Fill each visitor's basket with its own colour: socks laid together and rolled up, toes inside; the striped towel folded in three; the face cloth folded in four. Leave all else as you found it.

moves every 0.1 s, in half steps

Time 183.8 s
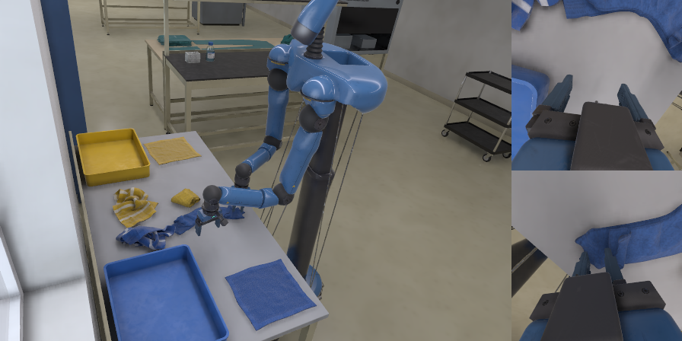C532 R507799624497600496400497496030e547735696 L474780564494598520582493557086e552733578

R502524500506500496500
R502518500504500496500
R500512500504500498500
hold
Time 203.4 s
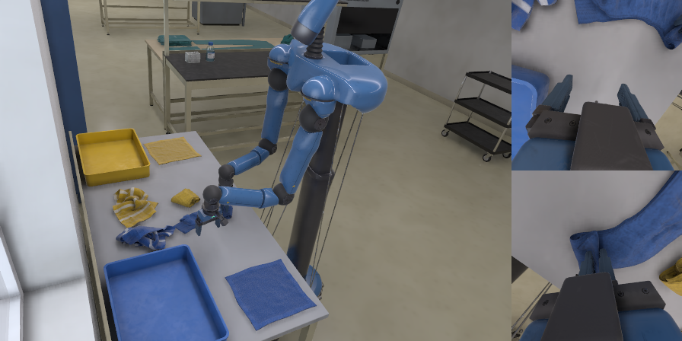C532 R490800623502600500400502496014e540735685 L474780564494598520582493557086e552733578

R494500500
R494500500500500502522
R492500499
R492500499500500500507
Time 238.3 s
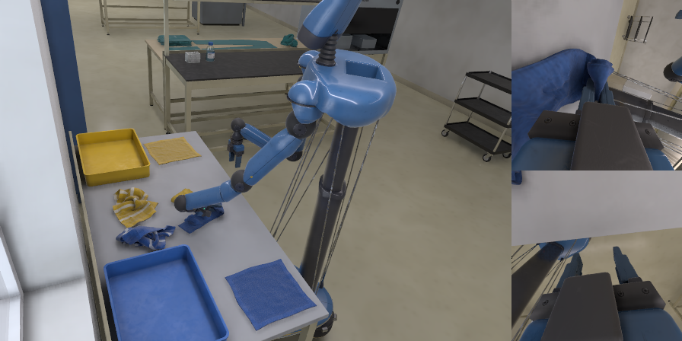C532 R498768687500600500450500586060e573735675 L483793622570545555541411520013e505720578

L494508496500496498500
L494506498498498502500
L498506498
hold
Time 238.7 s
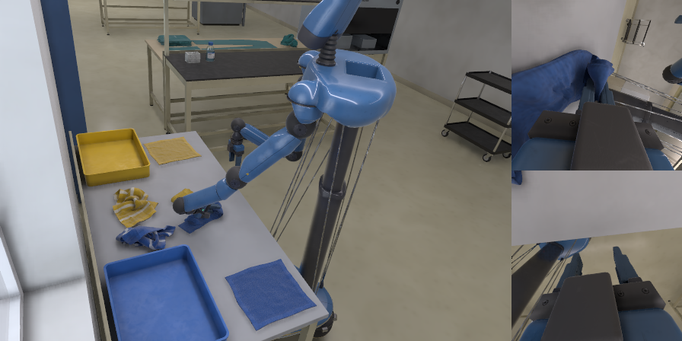C532 R498768687500600500450500586060e573735675 L482795621570545556540411521013e501717578

L500500500
hold
hold
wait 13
L498500500500500502505
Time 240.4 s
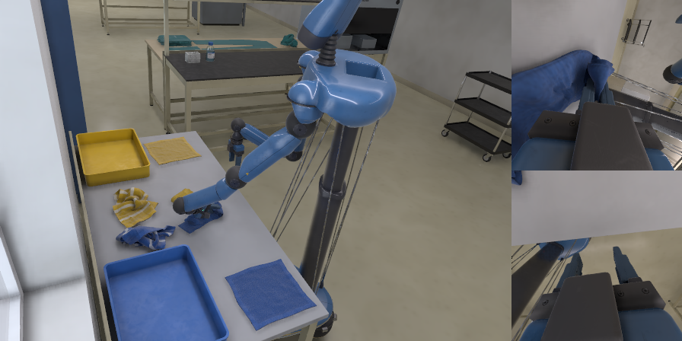C532 R498768687500600500450500586060e573735675 L482795621570545556540411521013e501717578

L496502498498500504513
L494504496495500508500
L492504495495500510513
L492500493495500510500
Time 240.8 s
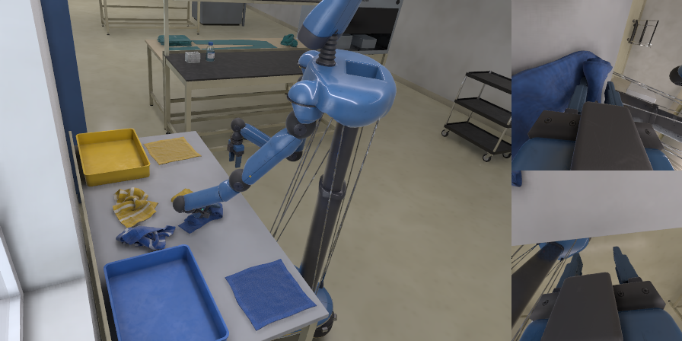C532 R498768687500600500450500586060e573735675 L480796620567551554546414524034e505719577

L490498493495500510500
L487498489495500510500
L483498487493500512504
L479496482493500514500
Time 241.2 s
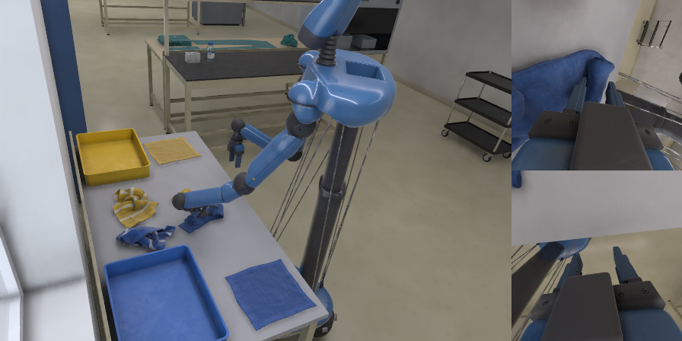C532 R498768687500600500450500586060e573735675 L477795618562559552553420528038e509722576

L477496480493500516500
L475496480493500516500
L475494480491500517506
L472490476488500521500
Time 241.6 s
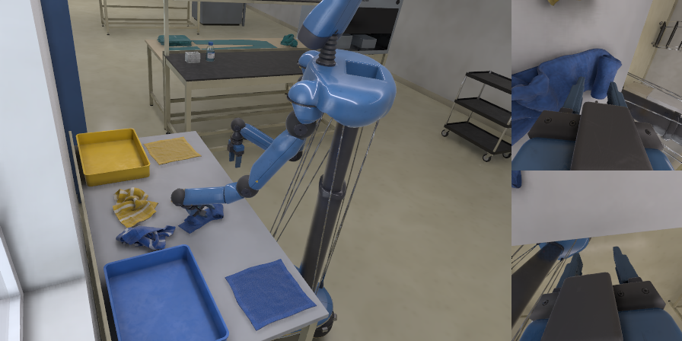C532 R498768687500600500450500586060e573735675 L471794613554570548563429533044e513725575

L472488476486500525506
L479486482486500527500
L491484489486500527509
L498482496486500527500
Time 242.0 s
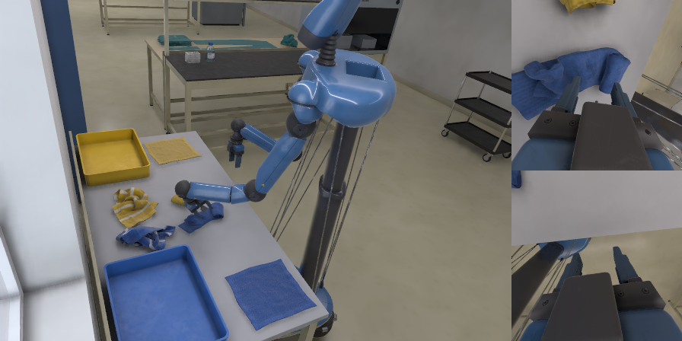C532 R498768687500600500450500586060e573735675 L467791609538584539575447540059e522729574

L502480500486500527510
L504478502486500527500
L506480504486500527507
L508484507486500527500
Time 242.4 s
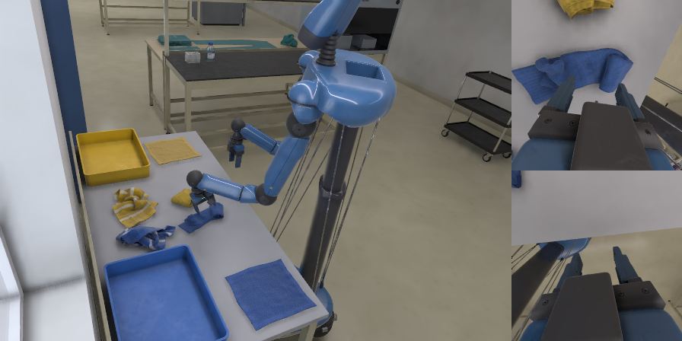C532 R498768687500600500450500586060e573735675 L468786610519594529584469544076e534732574

L510488507486498527506
L513490509484494527500
L515492513484490527505
L519494517486490525500
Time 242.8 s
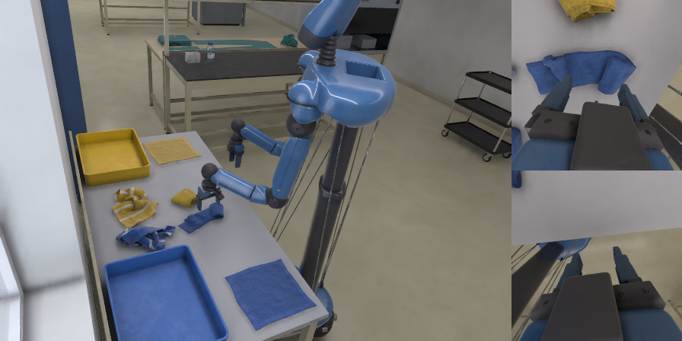C532 R498768687500600500450500586060e573735675 L471784612500598519586490550087e545734573

L521494520486492523500
L519496515488492521500
L515498511491494515500
L508500507
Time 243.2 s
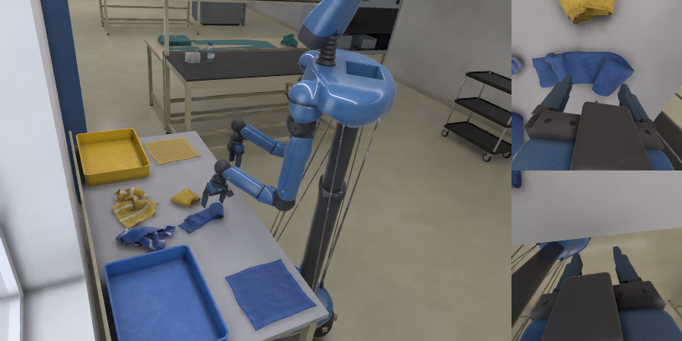C532 R498768687500600500450500586060e573735675 L475783616483598509583509555087e553735570

L502500502500500502503
hold
hold
hold
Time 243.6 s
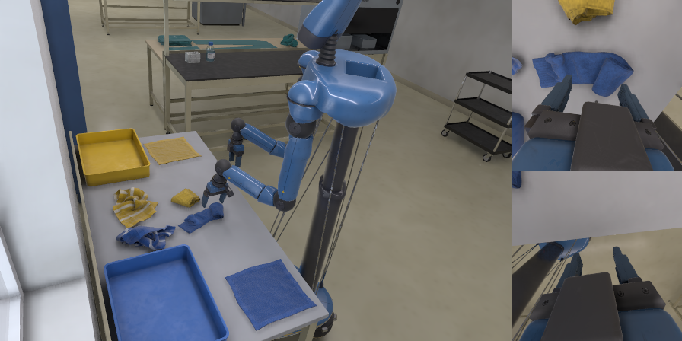C532 R498768687500600500450500586060e573735675 L475784616483598510583509555090e554735570

hold
hold
hold
L508508507500506500500
L515516513500514500500
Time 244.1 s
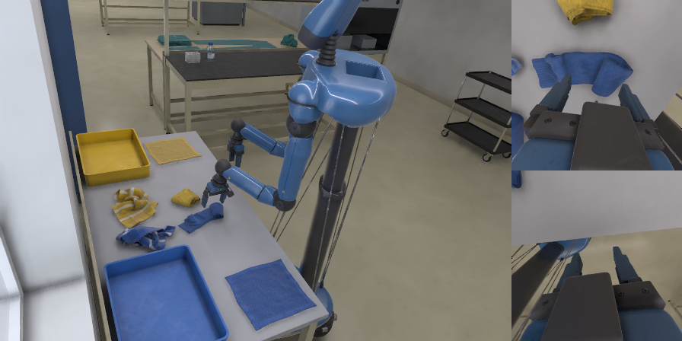C532 R498768687500600500450500586060e573735675 L475784616483598510583509555090e554735570

L523524518498522502500
L527530518498526502500
L519534513500520502500
L508532507500512502500
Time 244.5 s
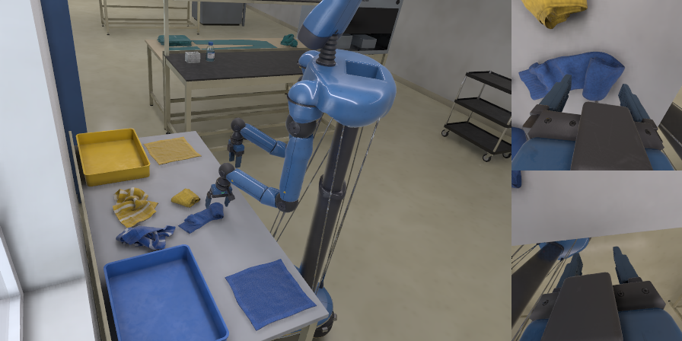C532 R498768687500600500450500586060e573735675 L480790619484598511591510540090e556735568

L504532502500506500500
L502532500
L502530500
L500524500
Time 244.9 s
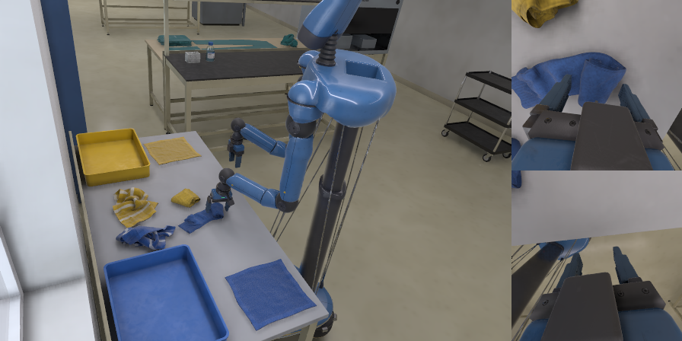C532 R498768687500600500450500586060e573735675 L480798620484598512592510537090e556735568

L502518500
L500512500500500500490
L498506498500500502500
L494502498500500504478
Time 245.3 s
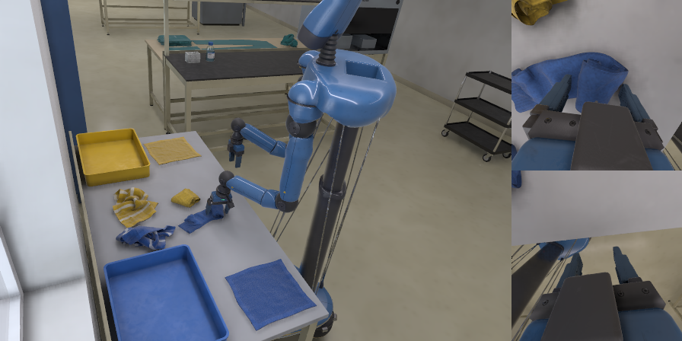C532 R498768687500600500450500586060e573735675 L480801620484598512592511537090e556735568

L492500497
L490500497500500502484
L490500495498500504500
L490500495498500506490
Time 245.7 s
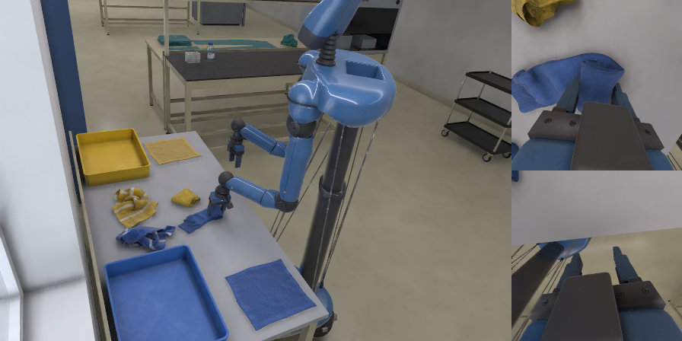C532 R498768687500600500450500586060e573735675 L478801619481598511592513537058e556735569

L492498497497500508500
L492498497495500510490
L494498498495500514490
L494498496493500518490
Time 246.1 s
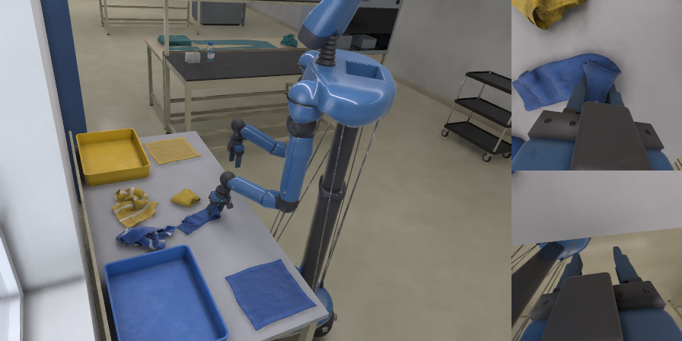C532 R498768687500600500450500586060e573735675 L477801619474596508591521536038e557735568

L494498496493500520490
L494498500493500520490
L496498500495500516490
L498500498495500510490
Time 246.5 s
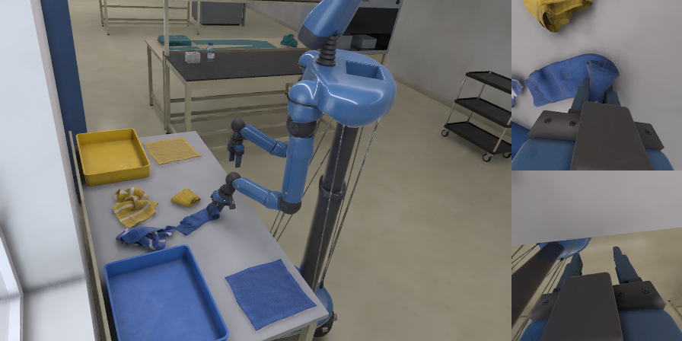C532 R498768687500600500450500586060e573735675 L475800618461592503587535535028e559735566

hold
hold
hold
hold
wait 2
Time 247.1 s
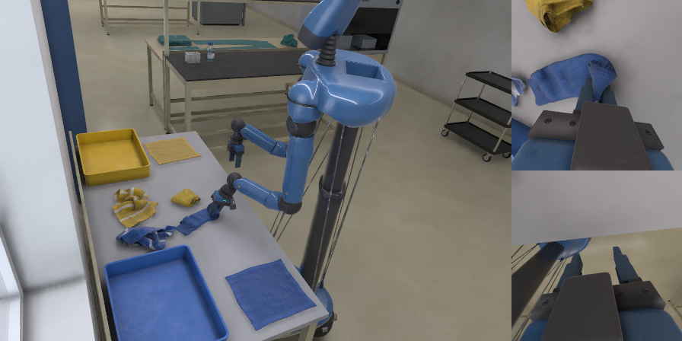C532 R498768687500600500450500586060e573735675 L475800618460591502586537534018e559735565

L500496500502500496497
L500494500505500492495
L500492500507500484500
L502492502510498479500
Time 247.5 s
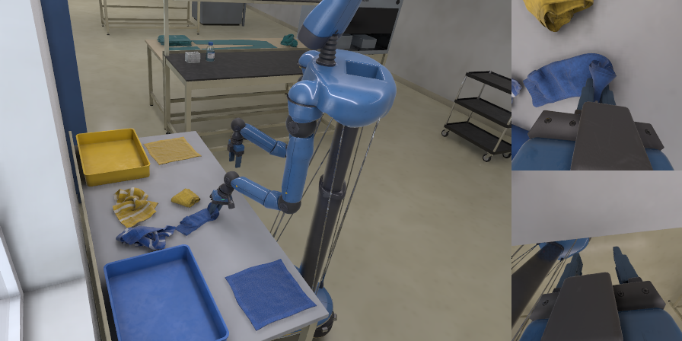C532 R498768687500600500450500586060e573735675 L475799618468594506589528536015e559735566

L504490502510496473500
L504490500510496471500
L504492500512496471500
L504492502514496471500
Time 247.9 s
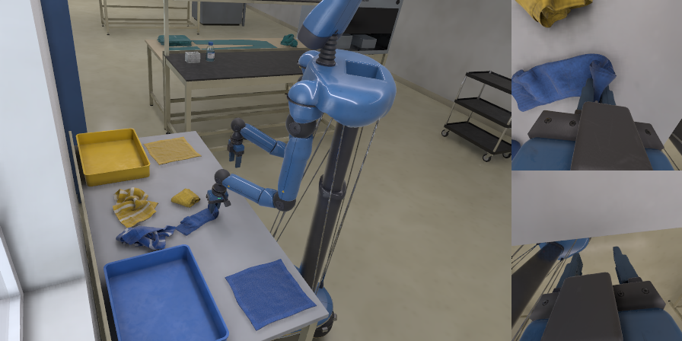C532 R498768687500600500450500586060e573735675 L476797618488598514591505540015e553735570

L504492502512496471500
L504492502512496471500
L504492502514494471500
L504492500514492473500
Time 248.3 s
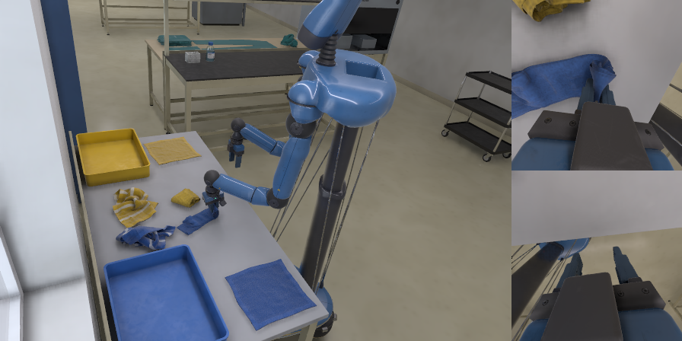C532 R498768687500600500450500586060e573735675 L477796619507597523589484543015e546735573

L502492500514492473500
L502492500514494473500
L504494500516494473500
L504494502516492473500
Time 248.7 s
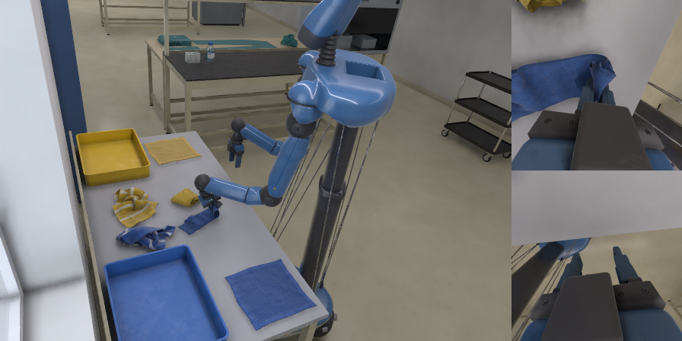C532 R498768687500600500450500586060e573735675 L478794619524591535581462544015e539734574

L504494502514492473500
L502494500514492473500
L502494500514492473500
L502494500516494473500
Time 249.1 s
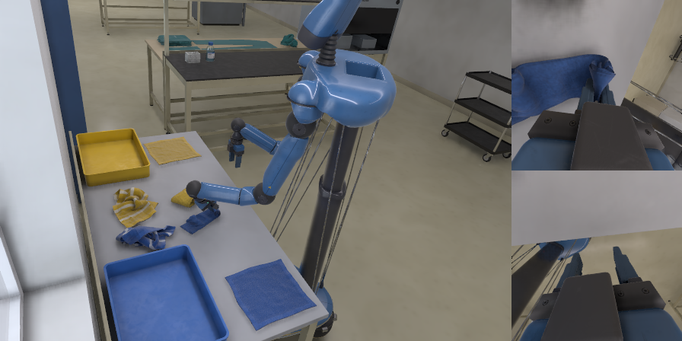C532 R498768687500600500450500586060e573735675 L478793619539579546568441543015e532732574

L502494500518492475500
L502494500518492475500
L502496500518492475500
L500498500518492475500
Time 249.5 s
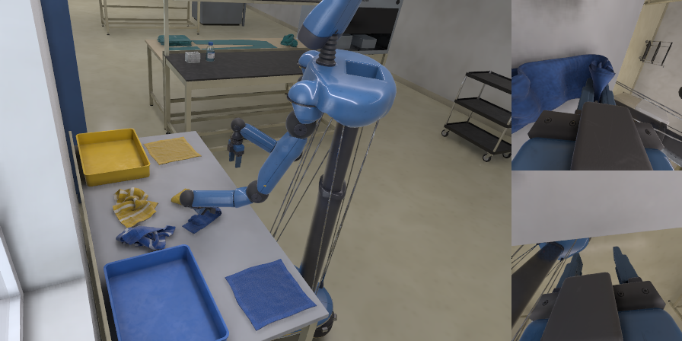C532 R498768687500600500450500586060e573735675 L479792619551561560551422536015e524730574

L500500500518492475500
L500498500518490475500
L498498500518490477500
L496500498518492479500
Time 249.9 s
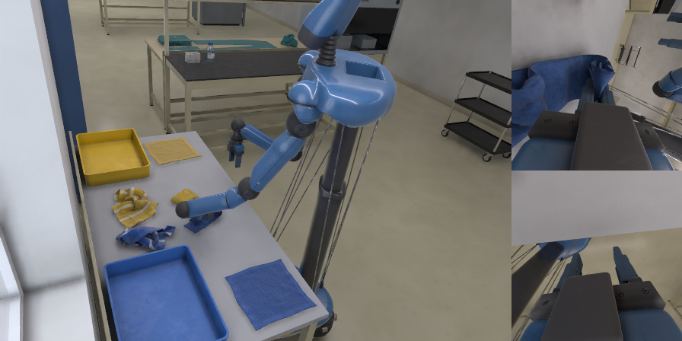C532 R498768687500600500450500586060e573735675 L478792619556542571533410527015e514725572

L494504498511494485500
L492506495505494492500
L492508495
L492506497498498500500
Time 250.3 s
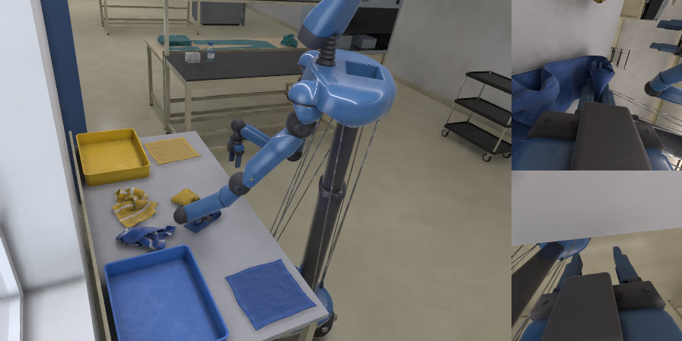C532 R498768687500600500450500586060e573735675 L477793618556536575527407525015e505720571

hold
hold
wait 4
L500500500
hold
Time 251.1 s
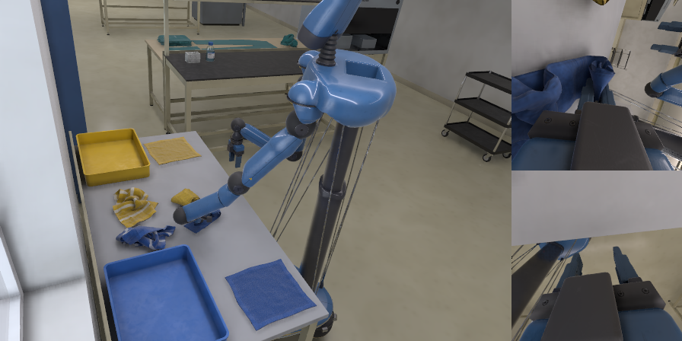C532 R498768687500600500450500586060e573735675 L476794618555537575527407526015e504719572

hold
hold
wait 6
L500502496500498502503
L498502494498496504507
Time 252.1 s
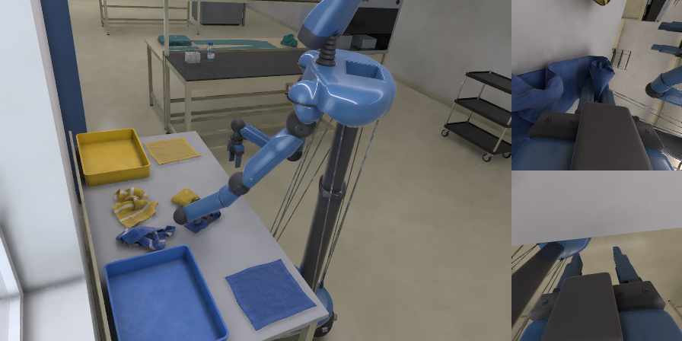C532 R498768687500600500450500586060e573735675 L476794618554538575528408526015e504720571

L497502492496494504500
L497502492496494506513
L495502490496492506500
L495502490494494506507
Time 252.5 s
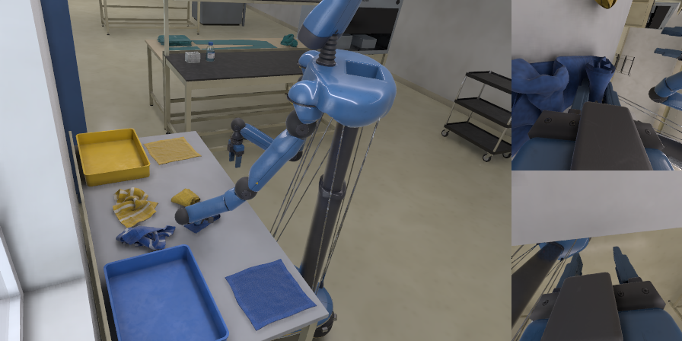C532 R498768687500600500450500586060e573735675 L475795616549543576530410531034e512724570

L495500492491496507500
L493498491489498509503
L491498485487500511500
L487498481487500513500
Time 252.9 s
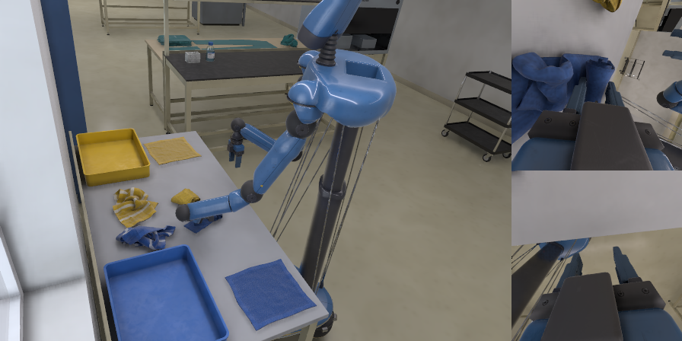C532 R498768687500600500450500586060e573735675 L473794613544553572537416539038e518727570

L483498479487500515500
L484496475485500515505
L482494473483500515500
L482494473483500515503
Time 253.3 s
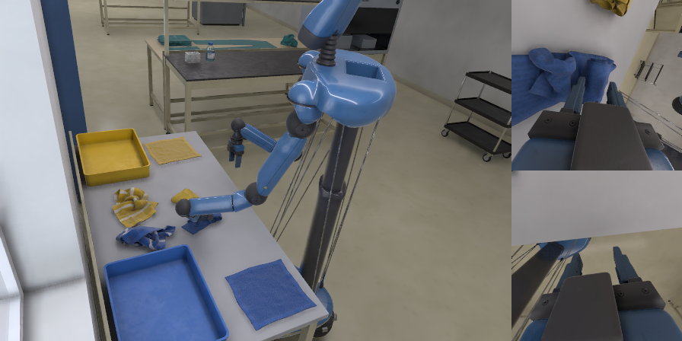C532 R498768687500600500450500586060e573735675 L470794608538564566544424548043e523729569

L480490470483500517500
L482486471481500519505
L486484477478500520500
L491484487478502520509
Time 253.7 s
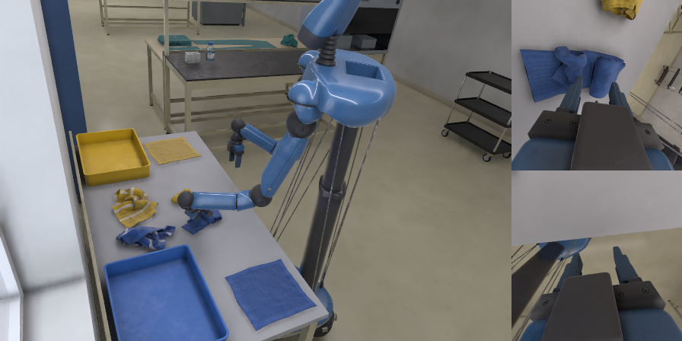C532 R498768687500600500450500586060e573735675 L466791602528578556554439558051e528731569

L496482496478502520500
L500480500478500520508
L504480504476500522500
L506480506476500522508
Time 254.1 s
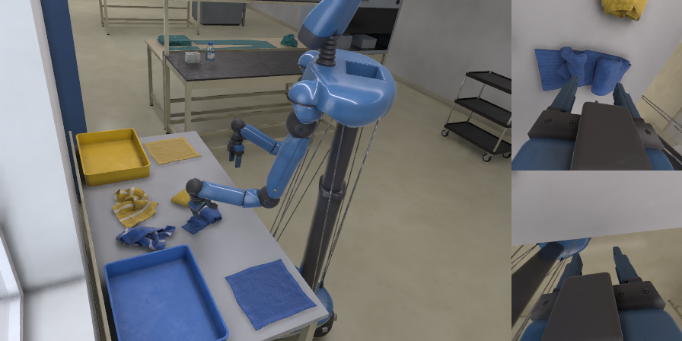C532 R498768687500600500450500586060e573735675 L466786602513591539564463568074e537733571

L508484507478500520500
L507488509478500520507
L509492513478500522500
L511494515476500522506
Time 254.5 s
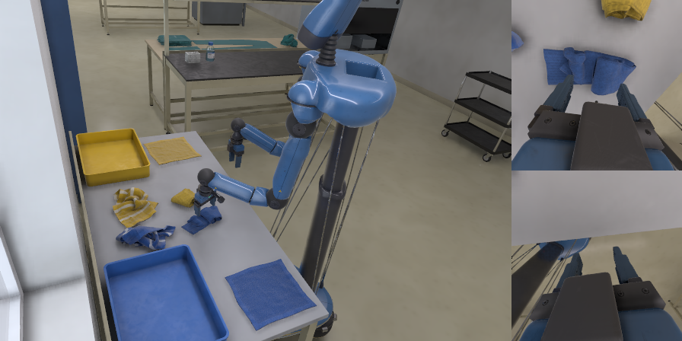C532 R498768687500600500450500586060e573735675 L467784604497597522568486572089e545734571

L515496519476500520500
L515496521478500520503
L513498519483500517500
L509498515489500511500
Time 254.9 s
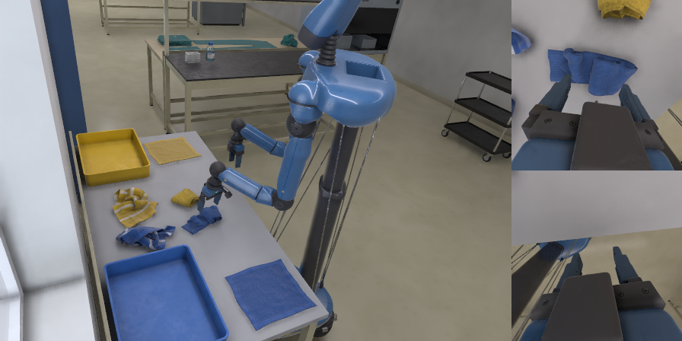C532 R498768687500600500450500586060e573735675 L470783608483598507568506573092e552735571

L505498508493500508500
hold
hold
hold
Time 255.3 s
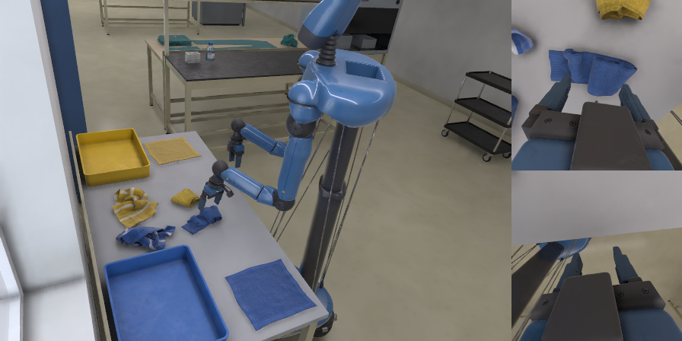C532 R498768687500600500450500586060e573735675 L471783609481598505568509573092e553735570

L510510503500504500500
L520520505500508500500
L527530508500512500500
L529536508500514500500
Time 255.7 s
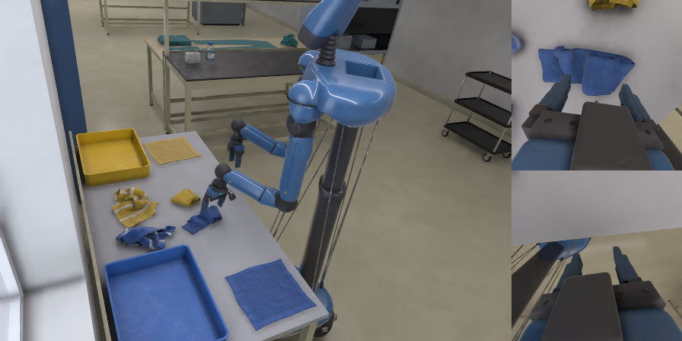C532 R498768687500600500450500586060e573735675 L475788610482598506573509568092e555735569

L518536505500510500500
L506534502500506500500
L502532500
L502532500
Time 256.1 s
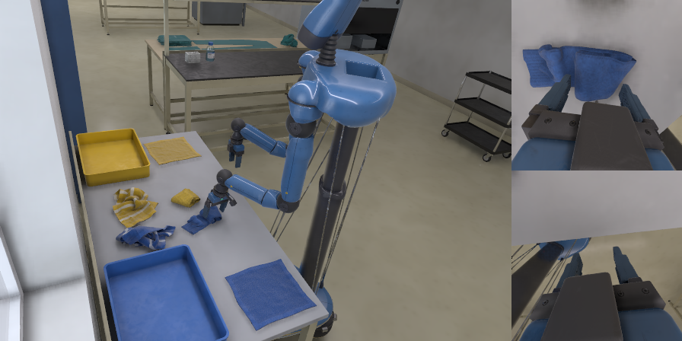C532 R498768687500600500450500586060e573735675 L477796611482598507576509565092e557735568

L500528500
L500522500500500502500
L500516500
L500510500498500502489
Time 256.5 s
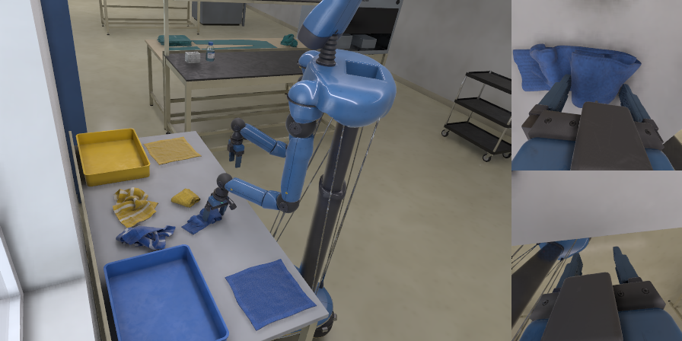C532 R498768687500600500450500586060e573735675 L477800611481598507576510565092e557735568

L496502498498500504500
L494498496496500506478
L492498493496500506500
L492500493496500506472
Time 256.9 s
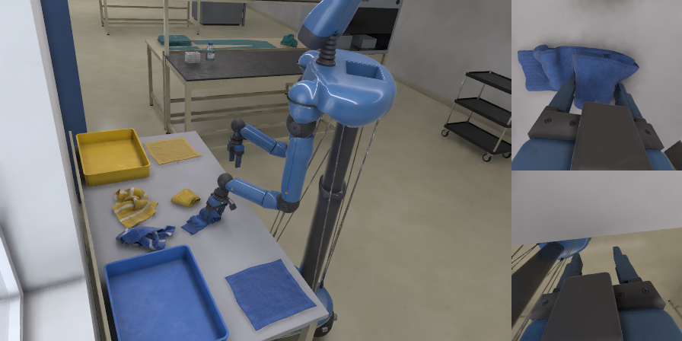C532 R498768687500600500450500586060e573735675 L475800610477597504575515564065e557735568

L495500492494500506500
L494498494494500506490
L494498496493500508500
L494500496493500510490
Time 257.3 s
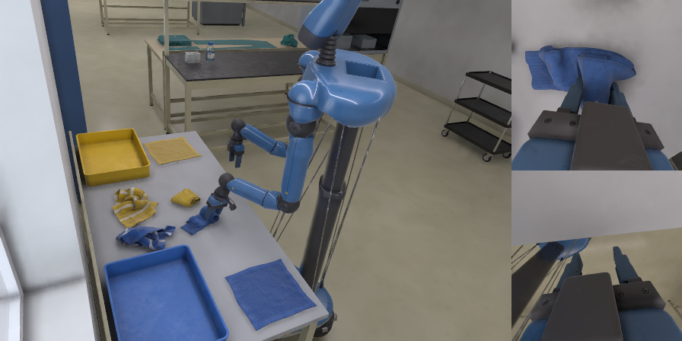C532 R498768687500600500450500586060e573735675 L474800609472596499574522563042e558735567

L494500496491500511490
L496498496489500513490
L496498496489500513490
L496500498489500513490
